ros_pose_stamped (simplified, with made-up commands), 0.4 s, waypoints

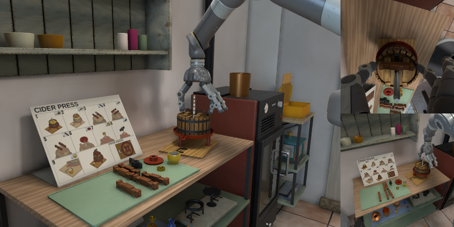R 709 -32 161, -1 1 -100, -96 -27 1, 107, tips 0 -67 176, 30 115 165, 0 63 178, -30 116 164. Camera -27 891 381, 68 -70 -20, -72 -70 0
pose: {position: {x: 0.7094, y: -0.0318, z: 0.1609}, orientation: {x: 0.798, y: -0.602, z: -0.006, w: 0.001}}
gripper: {position: 0.1070}
thumb: {thumb_x: 0.0000, thumb_y: -0.0669, thumb_z: 0.1763}
index: {index_x: 0.0303, index_y: 0.1150, index_z: 0.1646}
middle: {middle_x: 0.0000, middle_y: 0.0634, middle_z: 0.1779}
ring: {ring_x: -0.0303, ring_y: 0.1162, ring_z: 0.1639}

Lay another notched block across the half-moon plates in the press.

pose: {position: {x: 0.7015, y: -0.0064, z: 0.1784}, orientation: {x: 0.798, y: -0.602, z: -0.006, w: 0.001}}
gripper: {position: 0.1033}
thumb: {thumb_x: 0.0000, thumb_y: -0.0637, thumb_z: 0.1759}
index: {index_x: 0.0303, index_y: 0.1240, index_z: 0.1576}
middle: {middle_x: 0.0000, middle_y: 0.0610, middle_z: 0.1779}
ring: {ring_x: -0.0303, ring_y: 0.1249, ring_z: 0.1564}
